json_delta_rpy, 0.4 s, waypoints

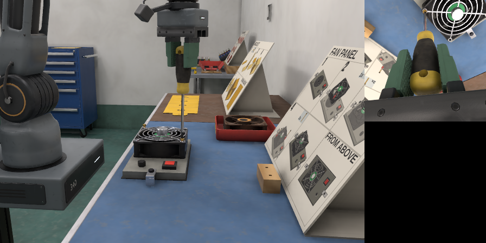R 442 -48 234, 0 1 -100, -86 51 0, 31. Base. Camera 503 -768 288, -8 97 -25, 100 9 1

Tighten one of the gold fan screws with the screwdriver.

{"arm": {"position": {"x": 0.6, "y": -0.6, "z": 3.5}, "rotation": {"roll": 0.0, "pitch": 0.0, "yaw": 0.2}, "grip": 0.23}}
